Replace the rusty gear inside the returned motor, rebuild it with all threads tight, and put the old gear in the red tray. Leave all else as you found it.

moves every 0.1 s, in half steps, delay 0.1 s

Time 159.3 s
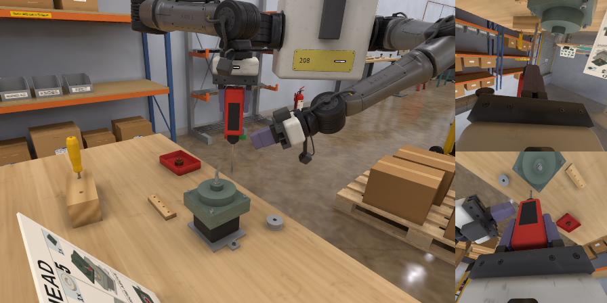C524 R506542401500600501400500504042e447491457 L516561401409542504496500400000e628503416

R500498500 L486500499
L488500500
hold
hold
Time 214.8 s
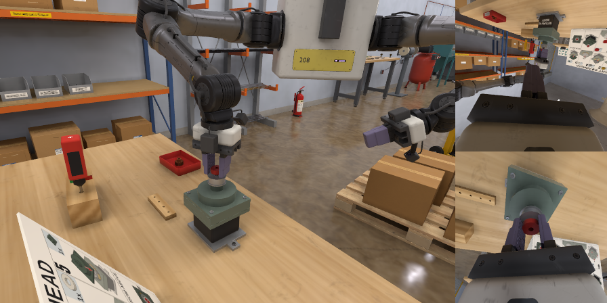C524 R497576387500600499582500443027e454494447 L589561408409542504496500400000e693495430

R502500502500614498500
R502500502500612500500
R502500502500612500500e500498500
R502500502500612500500
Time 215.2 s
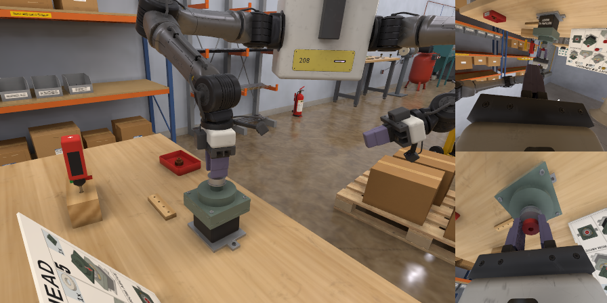C524 R497576387500600500515500401027e454493447 L589561408409542504496500400000e693495430

R502500500500606498500e502492498
R502500500500568498500
R502500500500526500500
hold
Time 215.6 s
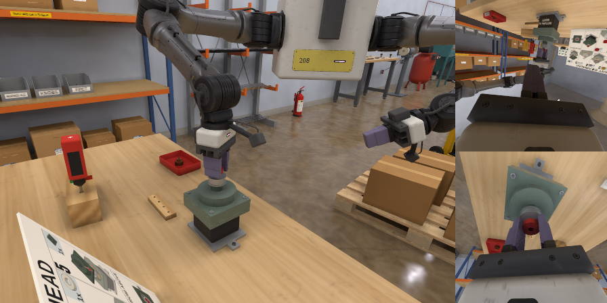C524 R497576387500600500456500410027e455492447 L589561408409542504496500400000e693495430

hold
R502500500500500500511
hold
hold
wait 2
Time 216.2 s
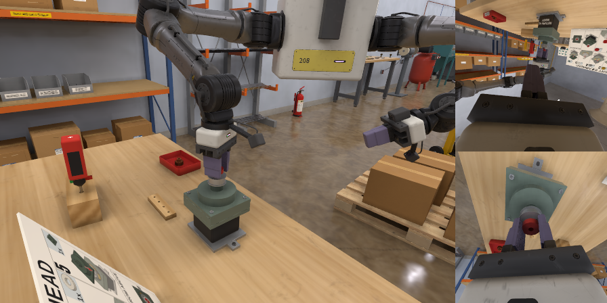C524 R497576387500600500456500410033e455492447 L589561408409542504496500400000e693495430

hold
R498500500500492500500
R498500500500454500500
R500500500500412500500
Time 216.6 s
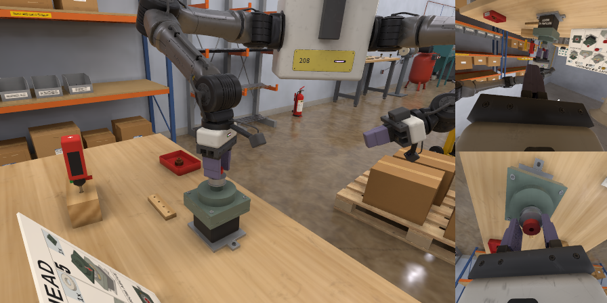C524 R497576387500600500468500405038e455493447 L589561408409542504496500400000e693495430

R500500500500390500500e497500504
R500500500500386500500
R500498500500384500500
R500500500502384500500e500500500
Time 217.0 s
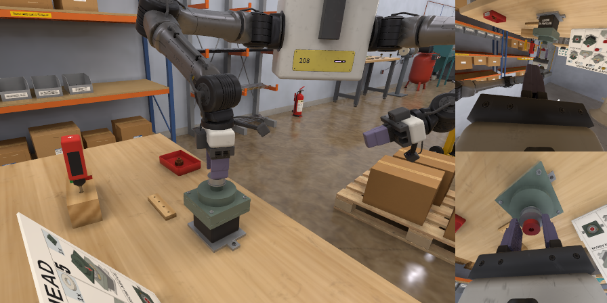C524 R497576387500600500546500411038e454494447 L589561408409542504496500400000e693495430

R500500500500384500500
R500500498500386500500
R498500502500386500500e500500500
R500500502500384500500
